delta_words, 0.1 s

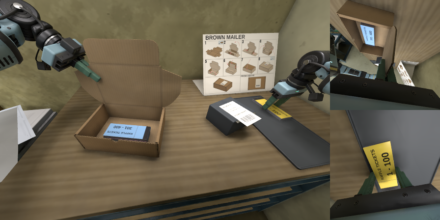R 487 331 428, -4 98 17, -97 0 -23, 55. L -225 167 372, 70 71 -8, 12 -1 99, 3. Base. Head -1 40. Camera 352, 0 64 77, 100 0 0

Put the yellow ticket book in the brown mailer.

R left 1 up 26 tipaway 0 close 10 L right 0 tipaway 0 close 3 B500500500 E500499
